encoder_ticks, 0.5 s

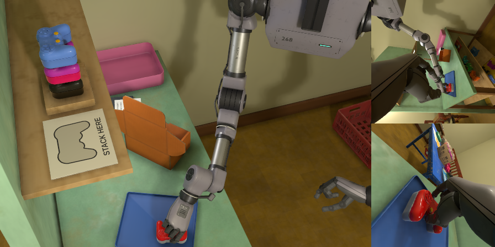R joints 18 -2 49 -40 -25 12, 596 -304 38, 15 -43 -89, 98 17 9, 22, tips 14 21 124, 23 72 125, 5 43 72, -11 40 63, -27 38 57. L joints 18 15 96 88 -105 -118, 479 143 260, 36 -65 -67, 70 66 -27, 17, tips 15 -24 124, 22 -68 126, 5 -43 74, -11 -40 66, -27 -37 60. Torso joints 594. Base. Camera 1319 -41 1382, -66 -20 -72, -29 96 1
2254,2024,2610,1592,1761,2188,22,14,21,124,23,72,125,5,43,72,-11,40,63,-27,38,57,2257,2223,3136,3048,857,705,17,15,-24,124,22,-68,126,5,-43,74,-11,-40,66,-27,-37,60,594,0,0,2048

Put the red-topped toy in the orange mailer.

2236,2019,2691,1655,1710,2111,7,17,40,120,22,52,120,5,43,66,-11,40,59,-27,39,53,2257,2223,3136,3048,857,705,16,15,-24,124,22,-68,126,5,-43,75,-11,-41,66,-27,-38,60,594,0,0,2048
